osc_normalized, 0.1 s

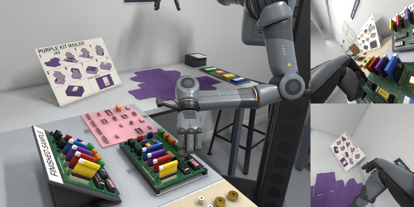R 508 -196 1239, 0 0 -100, 100 0 0, 96, tips 17 -13 122, 29 106 123, 6 107 125, -18 107 121. L 251 620 909, -10 39 -91, 25 -88 -41, 0, tips 23 -44 81, 23 -44 122, 6 -44 75, -13 -40 67. Base. Camera 159 1225 1342, 26 -88 -41, -96 -28 0

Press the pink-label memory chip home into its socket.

[0.000, 0.000, 0.000, 0.000, 0.000, 0.000, -1.00, 0.000, 0.000, 0.000, 0.000, 0.000, 0.000, 0.000, 0.000, 0.000, 0.000, 0.000, 0.000, 0.003, -0.001, 0.003, 0.000, 0.000, 0.000, 1.00, 0.000, 0.000, 0.000, 0.000, 0.000, 0.000, 0.000, 0.000, 0.000, 0.000, 0.000, 0.000, 0.000, 0.000, 0.000]
